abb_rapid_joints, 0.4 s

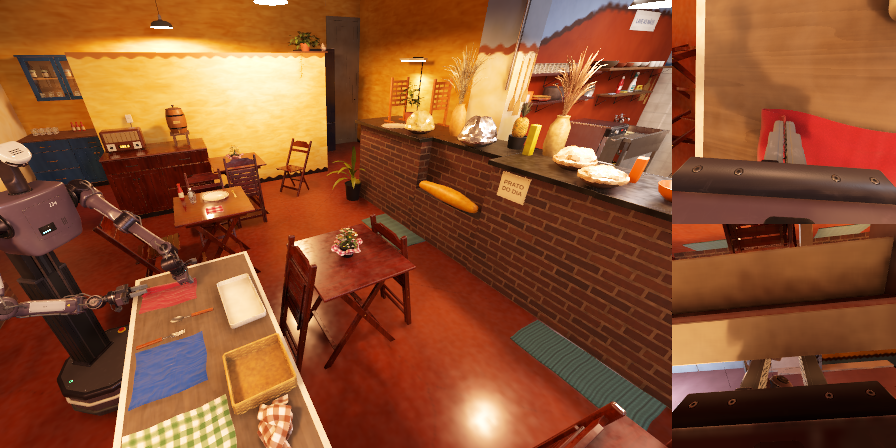R joints 18 26 -93 80 55 8 -140, 434 35 35, 81 59 0, -59 81 0, 35. L joints 58 -7 -38 18 -34 -82 91, 631 140 26, -1 44 -90, 55 -75 -37, 2. Torso joints 790. Base. Camera 1619 -957 1065, -14 86 -49, 99 15 -1
T_ROB_R: MoveAbsJ [18.3,26.4,-93.4,79.7,54.6,8.2,-139.8], vmax, fine, tool0;
T_ROB_R: g_MoveTo 34.8;
T_ROB_L: MoveAbsJ [58.2,-7.0,-37.8,18.2,-34.4,-82.2,91.2], vmax, fine, tool0;
T_ROB_L: g_MoveTo 2.0;
Set_torso [790.2];
Set_base [0.0,0.0,0.0];

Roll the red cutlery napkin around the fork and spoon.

T_ROB_R: MoveAbsJ [17.3,24.4,-92.8,75.1,54.8,10.2,-138.2], vmax, fine, tool0;
T_ROB_L: MoveAbsJ [58.2,-7.0,-37.9,18.1,-34.3,-82.2,91.2], vmax, fine, tool0;
T_ROB_L: g_MoveTo 3.0;
Set_base [0.0,-0.1,0.0];
